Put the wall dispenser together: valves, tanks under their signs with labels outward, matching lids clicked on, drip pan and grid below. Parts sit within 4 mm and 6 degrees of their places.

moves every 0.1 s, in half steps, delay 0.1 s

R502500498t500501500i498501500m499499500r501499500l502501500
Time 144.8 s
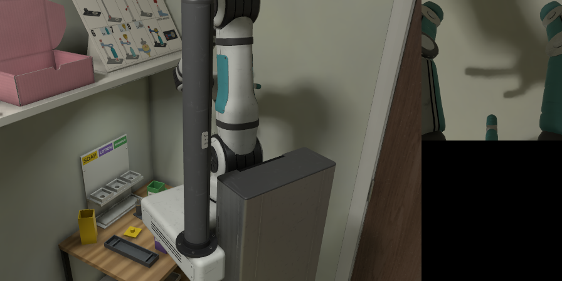C526 R526608582571532562430531564158t500410647i585472647m553573647r447573647l415472647e512524470

Rt500505500i494502501m496495501r504495501l506502501
Rt500527507i480506505m488483505r512483505l520506505
R502498500t500533507i480506505m488483505r512483505l520506505
Rt500533504i480507503m488483503r512483503l520507503
Rt500523501i480507502m488483502r512483502l520507502
Rt500516498i480507500m488483500r512483500l520507500
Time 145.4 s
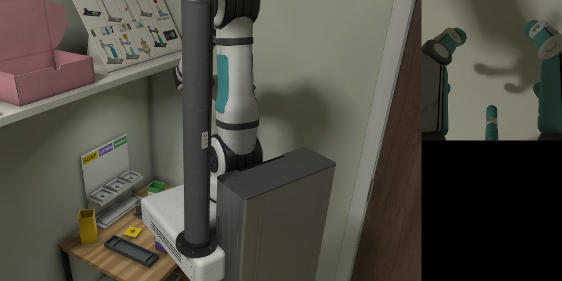C526 R526608582572532562430531564105t500448654i561480652m538552652r462552652l439480652e512524470

Rt500511497i480506499m488483499r512483499l520506499
Rt500510495i482506497m488484497r512484497l519506497
Rt500510495i486504497m488484496r512484496l519506496
Ri490503496m490486496r512484494l517506496
Ri494502497m492489497r511485493l513504497
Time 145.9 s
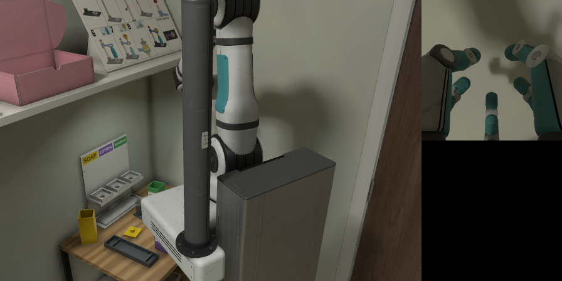C526 R526608582572532562430531564055t500466648i535488650m521529650r479529650l466489650e512524470

Rr511485492
Rr510486491
Rr510487490
Rr509487489
R504498499r509488488
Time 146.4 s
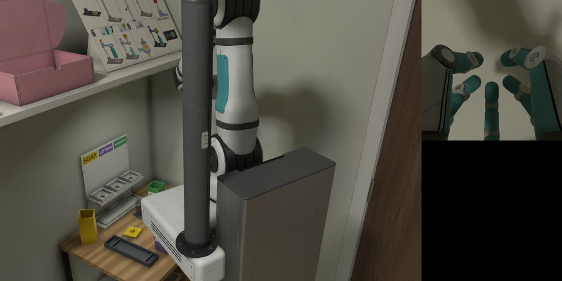C526 R526608582572532562430531564023t500469647i530490647m514518647r497505636l479493647e512524470

Rr508489487
Rr507490486
Rr507491486
Rr506492485
R502500498r505493485
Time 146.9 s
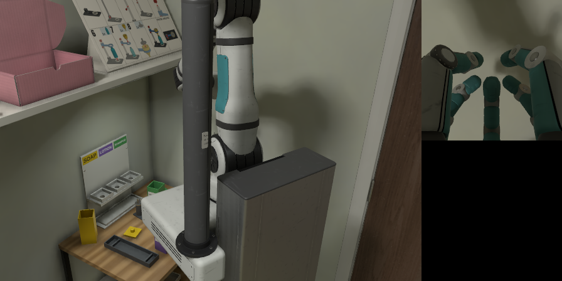C526 R526608582572532562430531564028t500470647i530490647m513518647r507490618l479493647e512524470

R502504498r504495487
R502510498r502497489e500512500
R502518500r501499491e500522498
R502526500r500500493e500530498
R502532498r499500495e500534498
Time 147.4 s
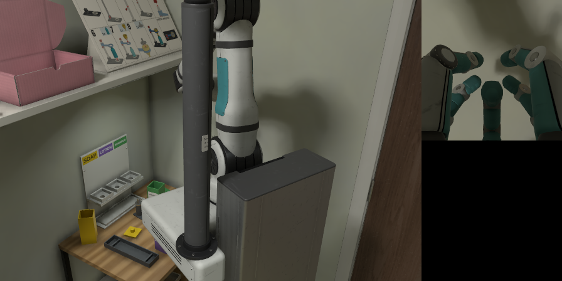C526 R526610582572532562430531564034t500470647i530490647m513518647r513483598l479493647e512526470

R502540498e500540500
R502546498e499542504
R502550500e497542505
R502546500e499542504
R502542500e500542502
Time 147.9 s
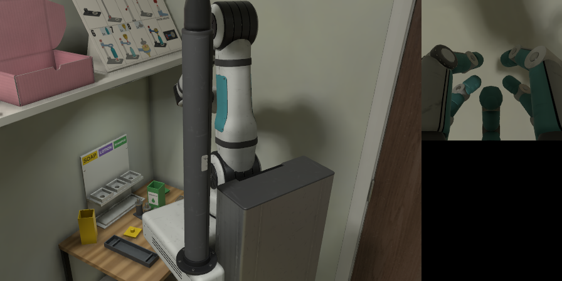C526 R526623582572532562430532564033t500470647i530490647m513518647r512483593l479493647e512539471

R502540498e500540500
R502536498e500540498
R502538498e500540498
R502540498e500540500
R502540500e500540500
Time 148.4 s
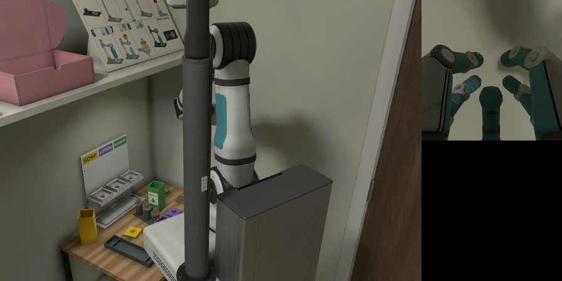C526 R526635582572532562430531564033t500470647i530490647m513518647r512483593l479493647e512550471

R502536500e500540498
R502540498e500540500
R502540498e500540500
R500538500e500540500
R500536500e500540498
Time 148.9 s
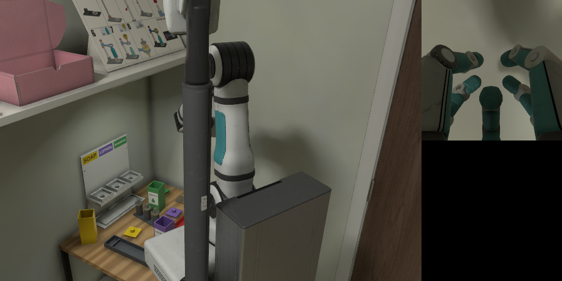C526 R526646582572532562430531564033t500470647i530490647m513518647r512483593l479493647e512561472

R502540498e500540500
R502540498e500540500
R502540500e500540500
R502538500e500540498
R502540498e500540498
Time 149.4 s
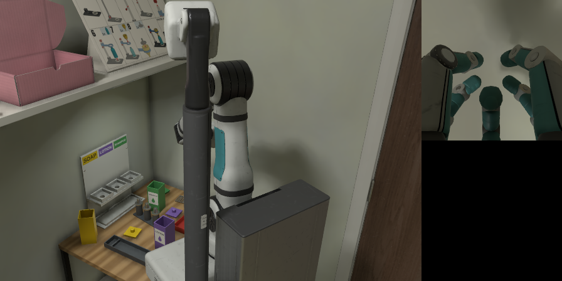C526 R526657582572532562430531564033t500470647i530490647m513518647r512483593l479493647e512572472

R502538498e500540498
R502538500e500540500
R502540500e500540500
R502542498e500542500
R502540498e500542498
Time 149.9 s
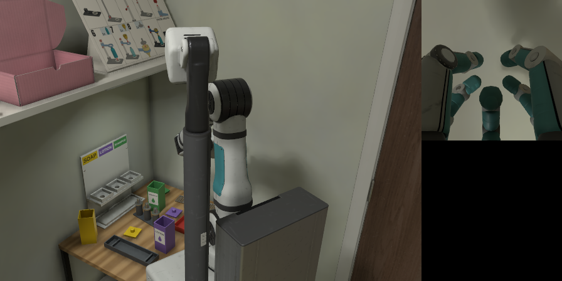C526 R526667582572532562430531564033t500470647i530490647m513518647r512483593l479493647e512581472

R502540498e500542498
R500540500e500542500
R500540500e500542500
R502540500e500542500
R502542498e500542500
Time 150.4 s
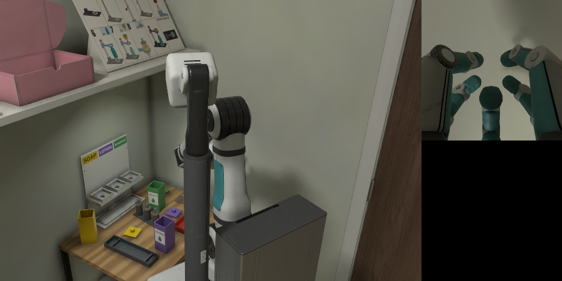C526 R526679582572532562430531564033t500470647i530490647m513518647r512483593l479493647e512595471

R502540498e500542498
R502534498e503542495
R502524500e504538491
R502518500e503526495
R502512498e500512500
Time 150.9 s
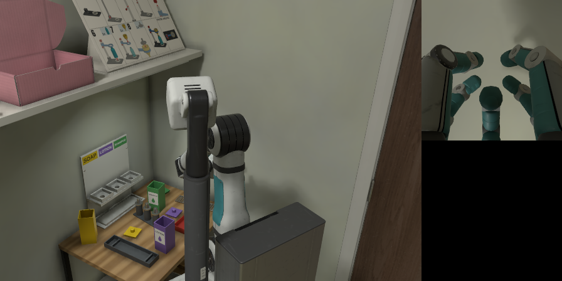C526 R526688582572532562430531564033t500470647i530490647m513518647r512483593l479493647e512604470

hold
hold
R500500500
hold
hold
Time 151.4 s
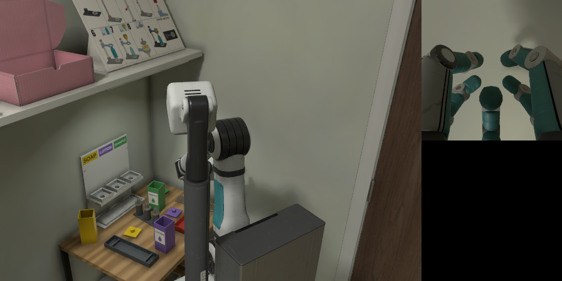C526 R526689582572532562430531564033t500470647i530490647m513518647r512483593l479493647e512605470

R482508498506502520500
R460516495513506542500
R446520494518510559500
R442524493519514570500
R442522495518520574500
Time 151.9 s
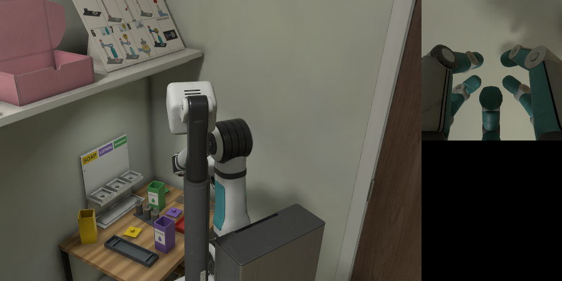C526 R515694581559551562430494571033t500470647i530490647m513518647r512483593l479493647e514605466

R446520496518522576500
R450522495516524575500
R452520493514528575500
R450520495512532576500
R449520497510534576500
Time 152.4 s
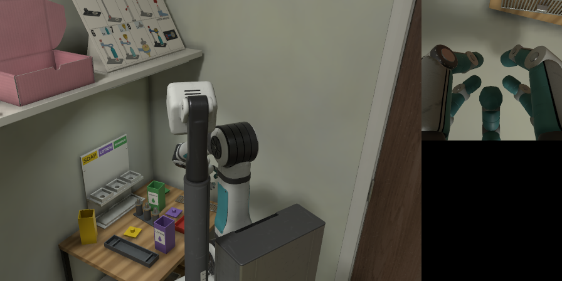C526 R499701579530574561473446580033t500470647i530490647m513518647r512483593l479493647e516604460

R452522495508538574500
R452522495506540573500
R450522495502542572500
R448524495500546572500
R446526494497550571500
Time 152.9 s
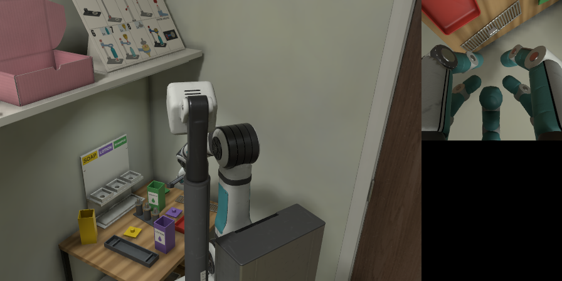C526 R485706578502581559538445574033t500470647i530490647m513518647r512483593l479493647e517604460

R442526493491552570500
R440526495485556566500
R435528496482558564500
R431530495476560560500
R430530493470560559500
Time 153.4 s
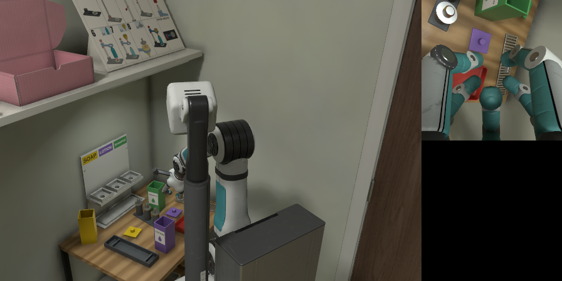C526 R466714577480582553594500535033t500470647i530490647m513518647r512483593l479493647e513605468

R426532494467560554500
R424530493465556548500
R436526494469544538500
R454518496476530525500
R476508497487516513500
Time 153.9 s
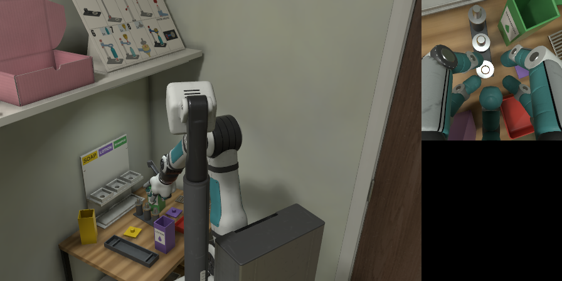C526 R447722575469586541590540485033t500470647i530490647m513518647r512483593l479493647e506607479

R493502496
hold
hold
R505512505
R505528507
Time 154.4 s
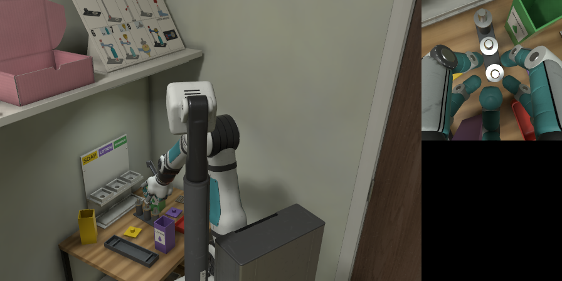C526 R446724575468586540589541482033t500470647i530490647m513518647r512483593l479493647e505607480

R505540507
R503542505
R502538502
R502530500
R502516498
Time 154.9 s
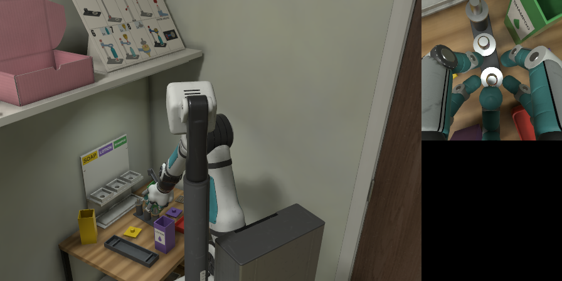C526 R446734577468586540589541482033t500470647i530490647m513518647r512483593l479493647e502610487

hold
hold
hold
Rm495493500l508503500
hold
R502498498
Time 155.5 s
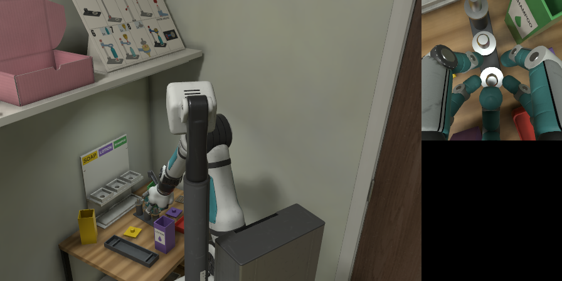C526 R447735577468586540589541482032t500470647i530490647m513517647r512483593l480493647e502610488

hold
Rm498498499
Rm497497499l503501499
Rm496496498l504502498
Rm496496498l505502497
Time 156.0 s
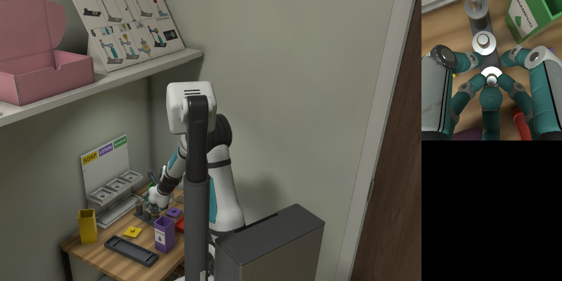C526 R447735577468586540589541482028t500470647i530490647m509512647r512483593l486495647e502610488

Rm495495497l506503496
Rl506503496
hold
hold
R502470498
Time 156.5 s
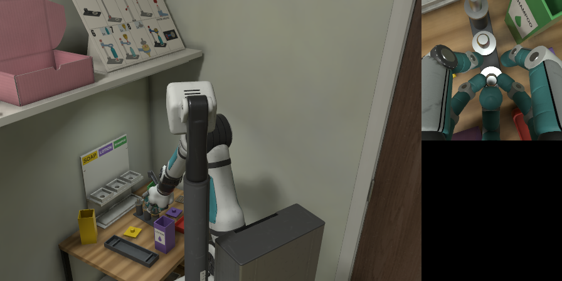C526 R447735577468586540589541482027t500470647i530490647m509511647r512483593l486495647e502610488

R502440498
R502412498
R498398500
R486396499500498500500
R466408498500494500500
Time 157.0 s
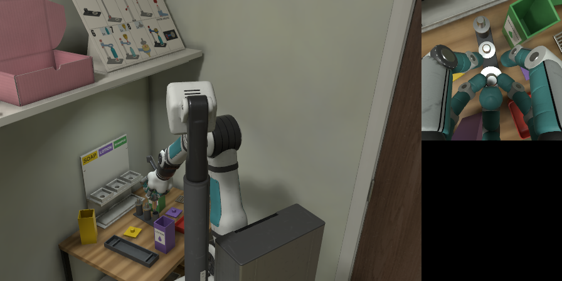C526 R445713576468586540589541483027t500470647i530490647m509511647r512483593l486495646e508606475

R433436497500486500500
R407464496500478502500
R395476495500474502500
R393478495500472500500
R395478493500474500500
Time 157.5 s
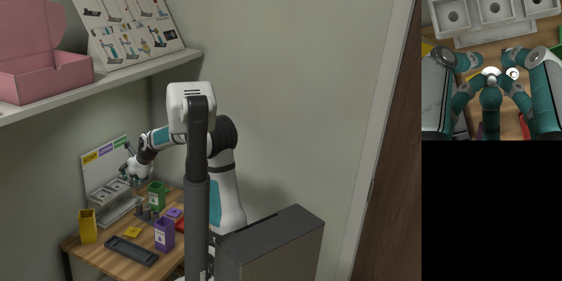C526 R424702575462586534591541498027t500470647i530490647m509511647r512483593l486495646e504607478

R401478494500476502500
R421480495500482502500
R446486496500488502500
R474492496
R494496499
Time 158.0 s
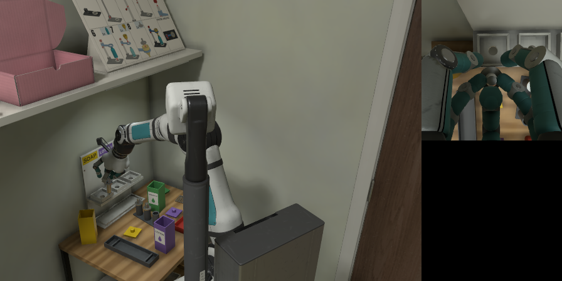C526 R401698574457586527590541513027t500470647i530490647m509511647r512483593l486495646e494611486

hold
hold
R504498501
hold
hold
R504496501
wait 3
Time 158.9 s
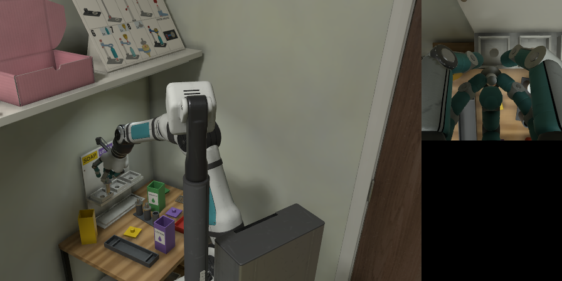C526 R401698574456586527590542514027t500470647i530490647m509511647r512483593l486495646e494611486

R484502515502500498500
R465508529505500497500
R460518532505500495500
R465522527
R480526516502500498500
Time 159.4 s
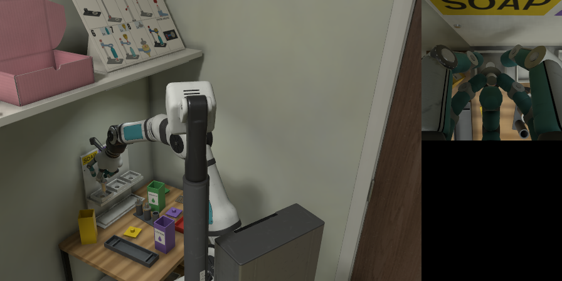C526 R394701580459586529591538515027t500470647i530490647m509511647r512483593l486495646e488615490

R494530507
R502530500
R502532498
R502536500
R502540500
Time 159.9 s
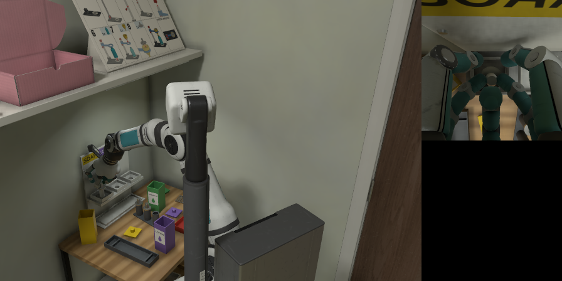C526 R392711581459586530591538515027t500470647i530490647m509511647r512483593l486495646e483618495

R504540499
R504536499
R504522499
hold
hold
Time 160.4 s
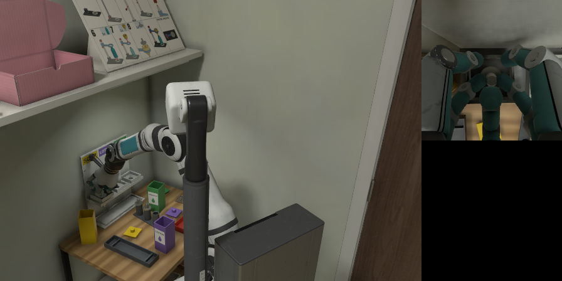C526 R392719581459586530591538515028t500470647i530490647m509511647r512483593l486495646e482620497

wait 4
R500498498
hold
hold
hold
Rm505507500l492497500
hold
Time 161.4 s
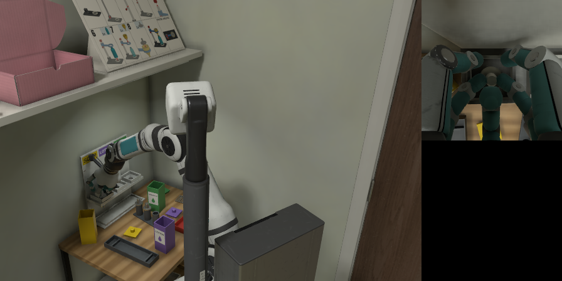C526 R392719581459586530591538515028t500470647i530490647m509511647r512483593l486495646e482620497

Rm505507500l492497500
Rl495499500
Rm501501500l499500501
Rm499500500l500501501
Rm499499500l501502502
Rl501503501
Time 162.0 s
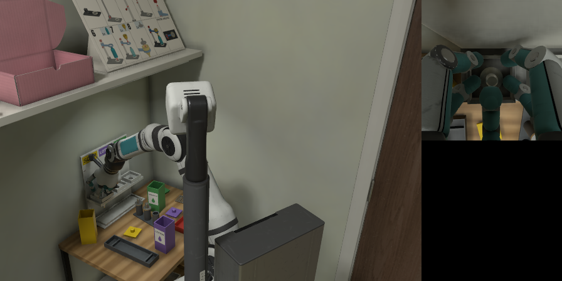C526 R392719581459586530591538515033t500470647i530490647m514518647r512483593l479492647e482620497

hold
hold
R509478498l500499499
R522460495500502500500
R550468497500506502500
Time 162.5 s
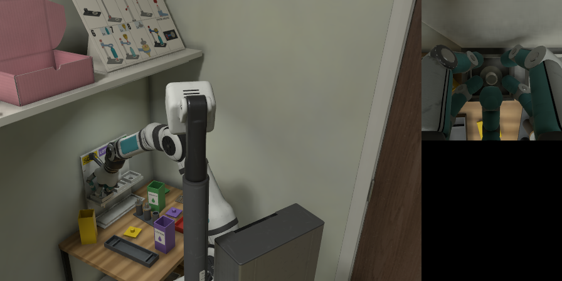C526 R393715581459586530591538514033t500470647i530490647m513518647r512483593l480494647e484618495

R577494503500512502500l499499500
R590512508499518504500
R592522508499522504500
R592524508501524504500
R592526508501524504500
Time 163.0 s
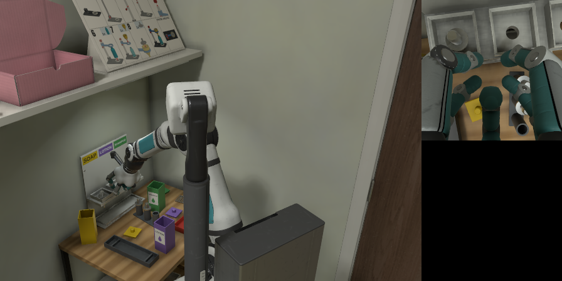C526 R414717582461585535591541501033t500470647i530490647m513518647r512483593l479493647e492613491

R590524508499522504500
R585522507499520504500
R567518505500514502500
R546512504500510500500
R526506502
